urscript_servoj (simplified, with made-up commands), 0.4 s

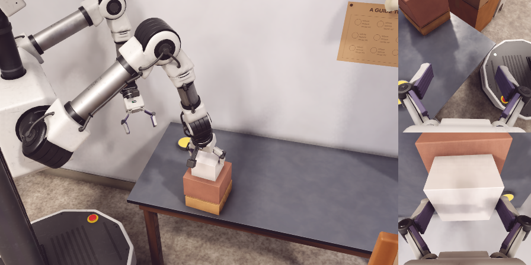R joints 129 2 114 95 -12 -135, 553 -213 198, 27 22 -94, -63 78 0, 96. L joints 114 1 117 85 -52 -3, 429 82 168, -8 -80 -60, -99 11 0, 96. Torso joints 507. Camera 30 -1159 1170, 36 69 -62, 88 -48 -2
right: servoj([2.2459, 0.0398, 1.9919, 1.6585, -0.2020, -2.3489])
right: rq_move(0)
left: servoj([1.9919, 0.0244, 2.0346, 1.4790, -0.9119, -0.0587])
left: rq_move(0)
set_torso([0.507])

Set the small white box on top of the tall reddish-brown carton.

right: servoj([2.4036, 0.0688, 2.0483, 1.1137, -0.2007, -1.8158])
